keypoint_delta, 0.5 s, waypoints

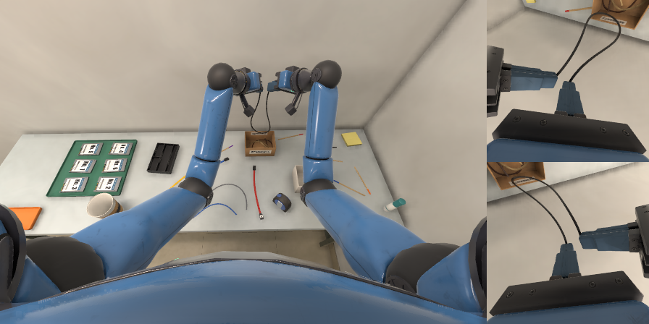R 100 462 586, -51 62 60, -85 -46 -25, 0. L 54 462 581, 49 62 62, -86 46 21, 0. Base. Camera 1596, 0 86 51, 100 0 0

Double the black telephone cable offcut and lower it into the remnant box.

R500501499503500502496496500 L499501500500499501500499500 B500500500
